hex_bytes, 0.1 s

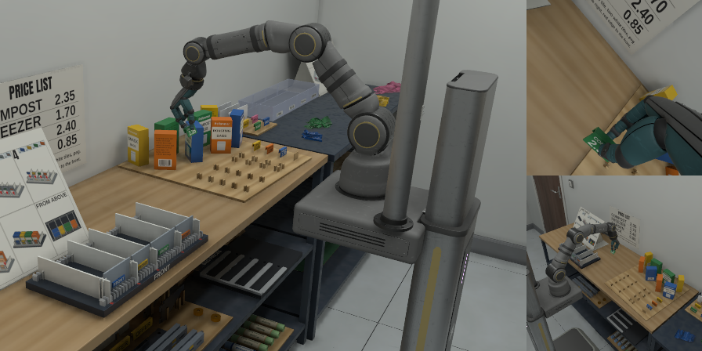R -174 539 1721, 37 92 -14, -80 39 45, 0, tips 13 30 104, 13 47 105, 5 37 53. Base. Camera 757, 2 36 93, 100 -6 0

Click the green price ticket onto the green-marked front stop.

8E77C68087E17E27FFFFF800800800800800800800800800800800800
